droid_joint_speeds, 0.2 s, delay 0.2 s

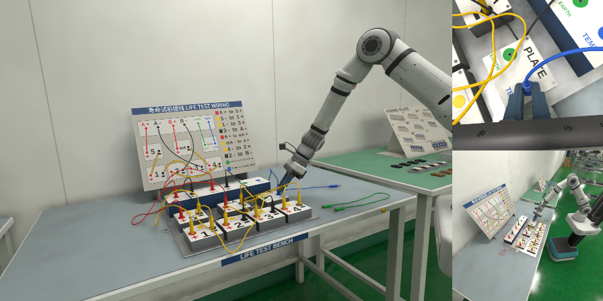R joints 15 39 110 77 27 -120, 652 -51 65, 46 34 -82, 58 -81 0, 10. Torso joints 511. Base. Camera 225 874 421, 58 -79 -19, -81 -58 -7

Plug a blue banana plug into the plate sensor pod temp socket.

[0.00, 0.00, 0.00, 0.00, 0.00, 0.00, 0.77, 0.000, 0.000, 0.000, 0.00]
